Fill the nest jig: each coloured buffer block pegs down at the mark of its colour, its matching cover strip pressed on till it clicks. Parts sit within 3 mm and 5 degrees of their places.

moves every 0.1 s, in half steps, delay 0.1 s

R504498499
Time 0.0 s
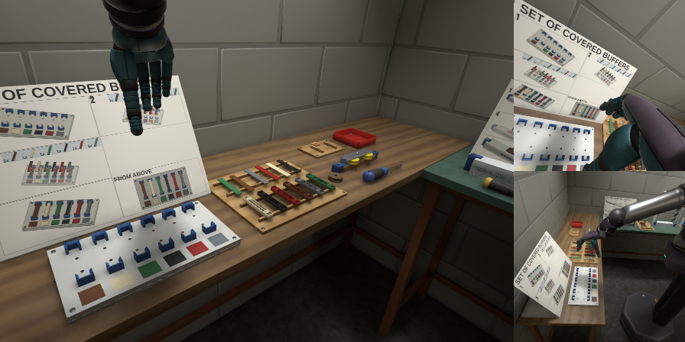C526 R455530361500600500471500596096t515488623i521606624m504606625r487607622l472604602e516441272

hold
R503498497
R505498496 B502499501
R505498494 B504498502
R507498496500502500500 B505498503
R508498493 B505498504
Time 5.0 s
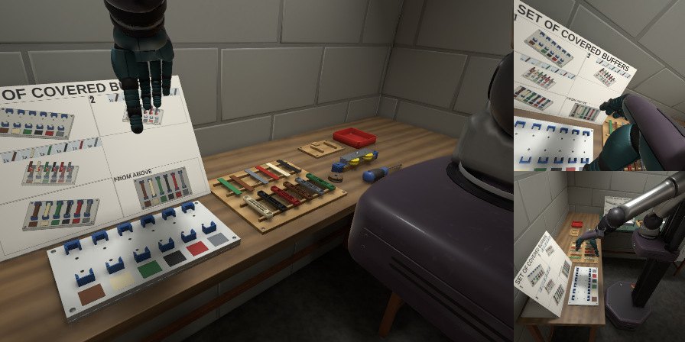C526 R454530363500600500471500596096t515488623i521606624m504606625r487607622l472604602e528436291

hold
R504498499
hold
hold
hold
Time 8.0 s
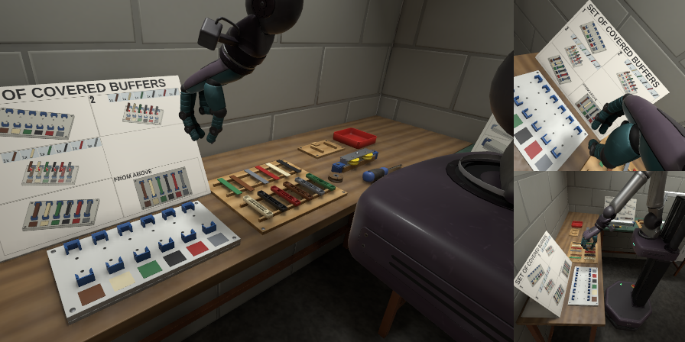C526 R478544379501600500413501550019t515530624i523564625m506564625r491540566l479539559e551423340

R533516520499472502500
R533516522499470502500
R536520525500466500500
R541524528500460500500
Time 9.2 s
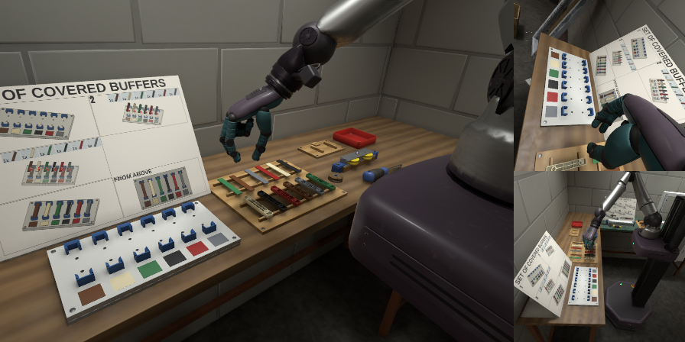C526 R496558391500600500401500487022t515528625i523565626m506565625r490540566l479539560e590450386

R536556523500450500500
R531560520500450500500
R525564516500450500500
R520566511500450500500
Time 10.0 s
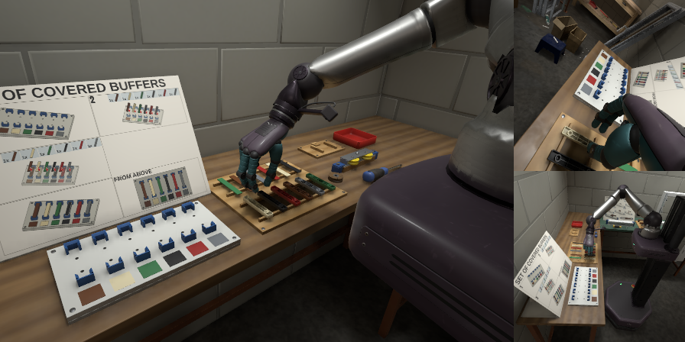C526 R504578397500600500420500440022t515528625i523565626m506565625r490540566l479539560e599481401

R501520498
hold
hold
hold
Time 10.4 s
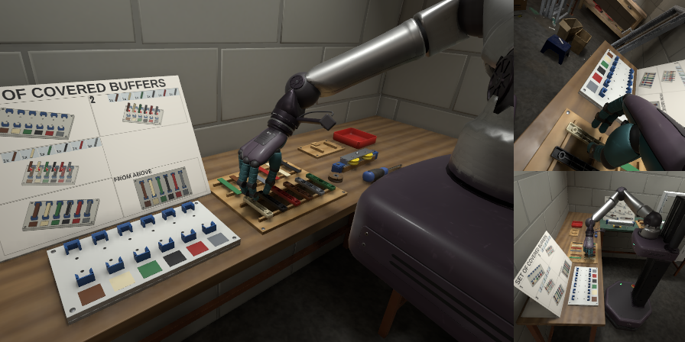C526 R504582397500600500422500437022t515528625i523565626m506565625r490540566l479539560e598485403

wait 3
R501498498
hold
hold
R498508499
R496520499500498500500
R496532499
R498536499e488532510
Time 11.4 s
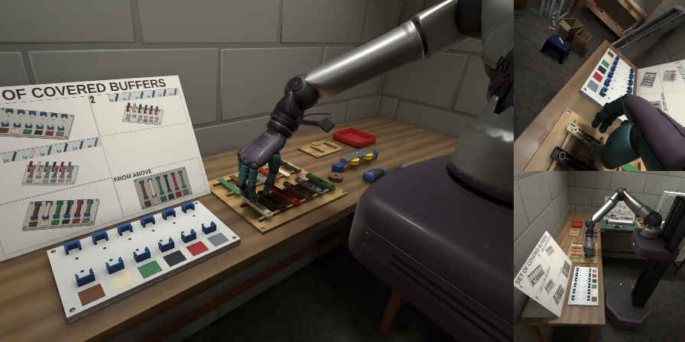C526 R503583397500600500422500437022t515528625i523565626m506565625r490540566l479539560e597486403

R499534498e494530508
R499528498
hold
R502510499
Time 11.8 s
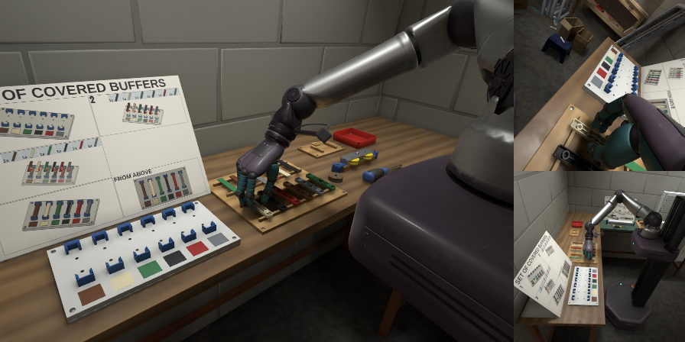C526 R503589397500600500423500437022t515528625i523565626m506565625r490540566l479539560e596491404

R501504498
Rt500506500i500494500m500495500
hold
Rt500506500i500494500m500495500
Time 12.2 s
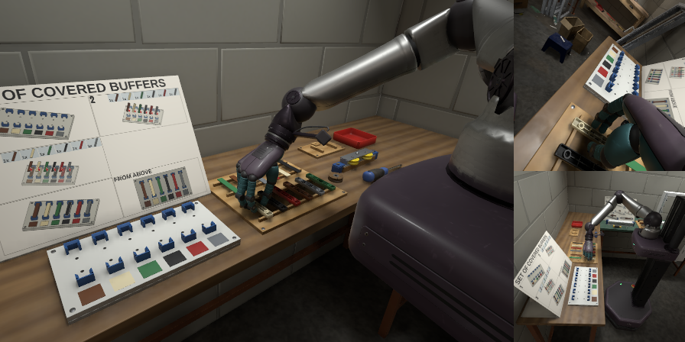C526 R503589397500600500423500437017t515531625i524562626m506563625r490540566l479539560e596491404

Rt500502499i500498499m500499499
Rt501508497i499496498m500497498r500500498l500500499
Rt501514495i499493497m500494497r500500497l500500497
R502494499t502517494i499492497m500493497l501500497
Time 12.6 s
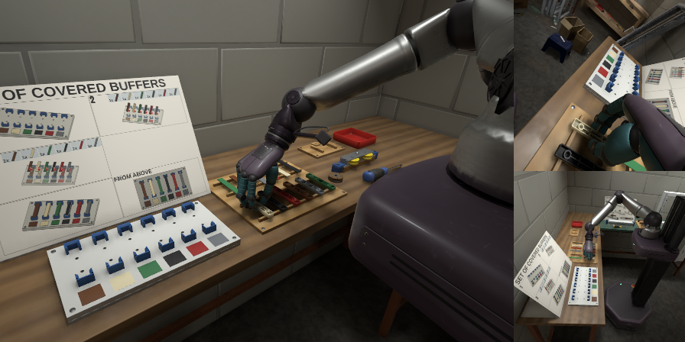C526 R503589397500600500423500437011t515534624i523560625m506560625r490540565l479539559e596491404

R499478498r500500497
R496458495r500500497l501501497
R477442484
R454436470t502515495r500500497l500500498
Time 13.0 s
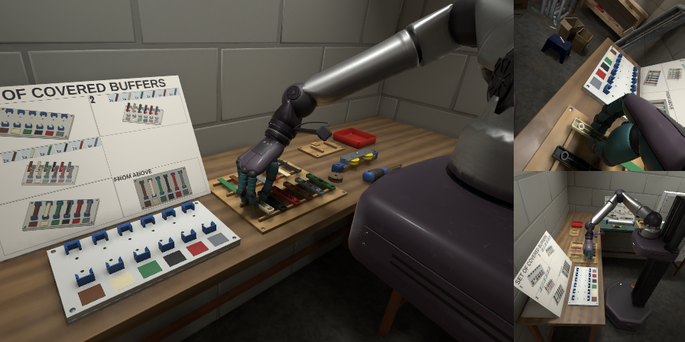C526 R502585396500600500423500437010t515535624i524559625m507560625r490540561l479540555e596488404

R423452450r500500497l500500498
R397470434
R382488424
R375496422r500501498l500501498
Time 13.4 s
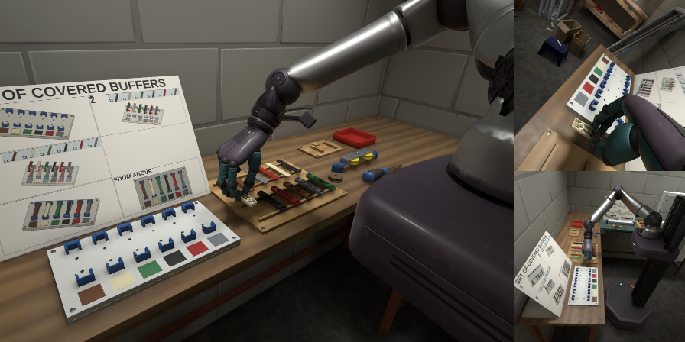C526 R488579387500600500423500437010t515534624i524559625m507560624r490540559l479540553e583482405

R375498420e366492506
R375498420e368496499
R376498417r499501499l500501499
R374498418
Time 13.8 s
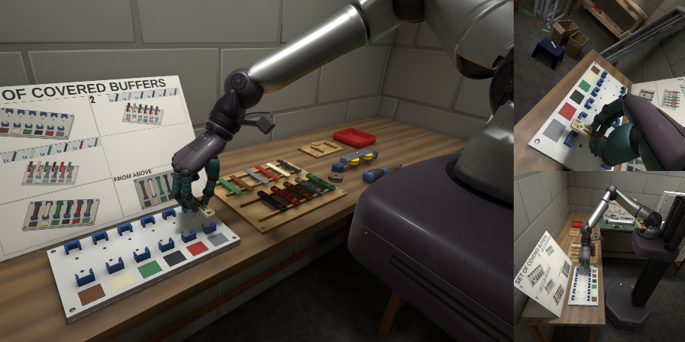C526 R471579377500600500423500437010t515534624i524559625m507560624r490541557l479541551e567481406

R376498417
R376498419500502500500r500502499
R384500423
R392506429
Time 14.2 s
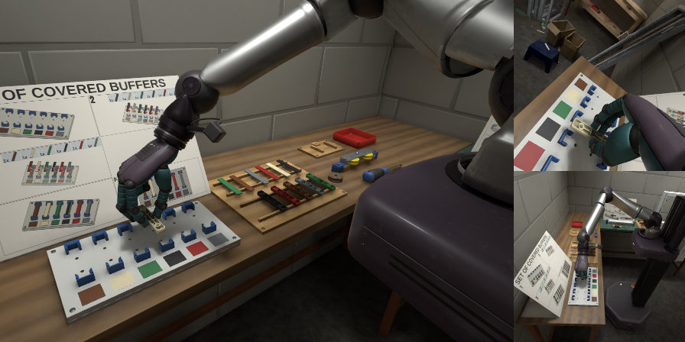C526 R451579364501600500422500437010t515534624i524559625m507560624r490543556l478541551e546481402

R420520446
R448532463
R474528481
hold
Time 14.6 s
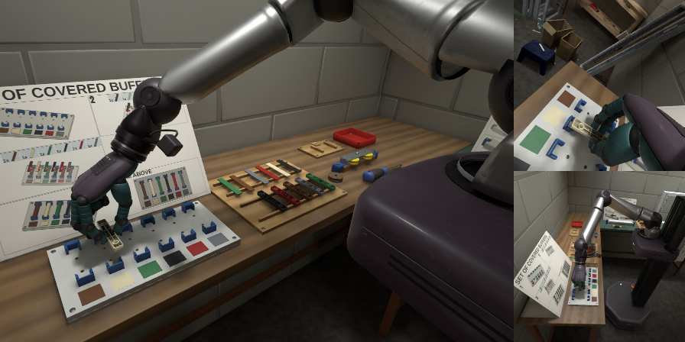C526 R438583355501600500422501437010t515534624i524559625m507560624r490543556l478541551e529484396

R499506496501500502500
R502500499
hold
hold
R502498499
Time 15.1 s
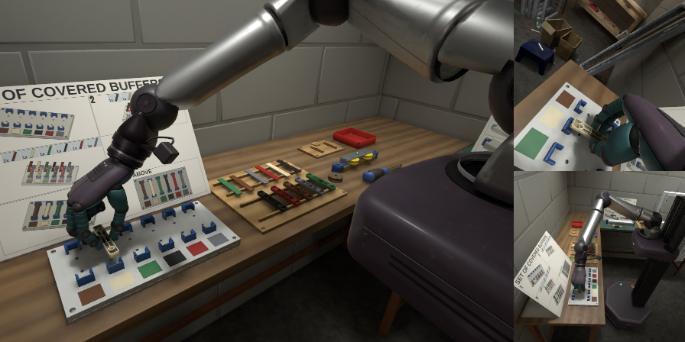C526 R437584355500600500422500437010t515534624i524559625m507560624r490543556l478541551e528485396

R502500499502500501500
R501506498511502509500
R501512498519506515500
R501514496517506516500
R503516497
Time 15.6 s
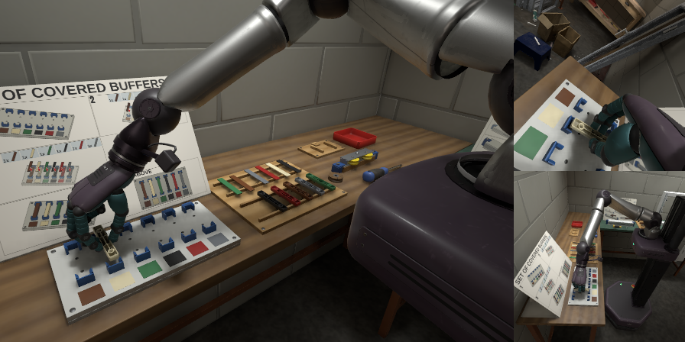C526 R437585355496600506421500438010t515534624i524559625m507560624r490543556l478541551e527482394

R503514497
R505510496500500500500
R505506496497500497500
R504506499492500494500
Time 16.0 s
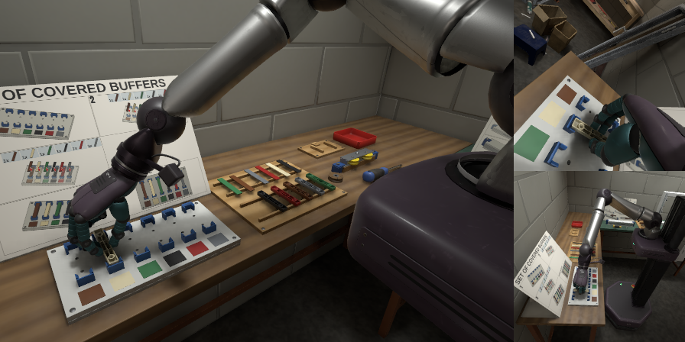C526 R437587355493599509421500439010t515534624i524559625m507560624r490543556l478541551e525480392

R502506501490500493500
R501508502487500491500
R501512502489500491500
R499514502491500492500
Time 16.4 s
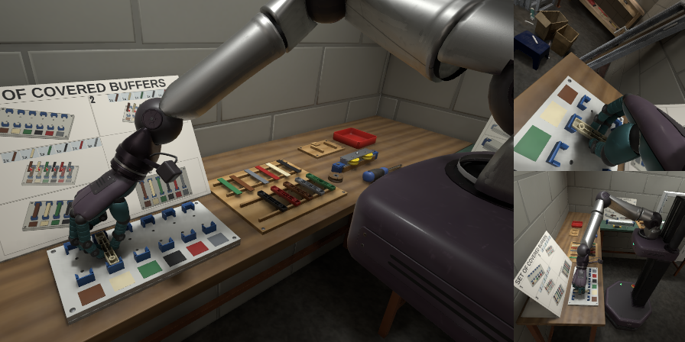C526 R437589355497600503420500439010t515534624i524559625m507560625r490543556l478541551e526484394

hold
hold
R502506501
hold
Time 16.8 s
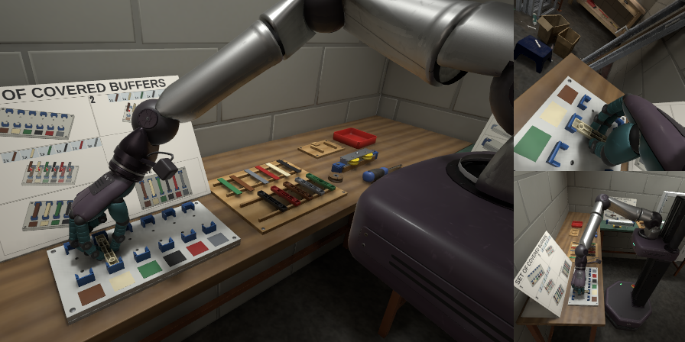C526 R437590355500600500420500439010t515534624i524559625m507560624r490543556l478541551e526488395

hold
Rt501508498i499496499m500497499
Rt500499500i500499500m500499500
Rt500498500i500502500m500502500
Rt500497500i500503500m500503500
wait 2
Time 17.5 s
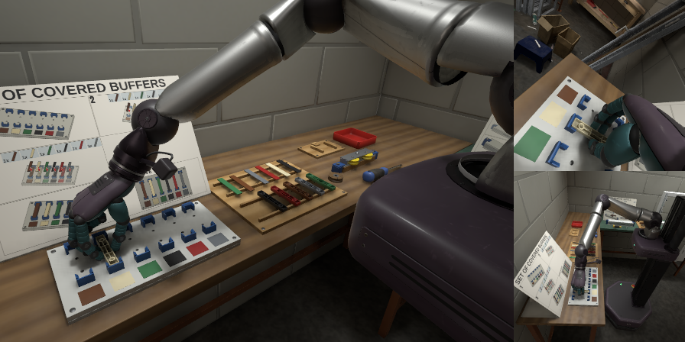C526 R436590355500600500420500439014t515533623i524560625m507562625r490543556l478541551e526488395

R504496499t500497500i500503500m500502500
R504476501t500496501i500504501
R515456508e528480511
R535436521r500498502l500499502e551466518
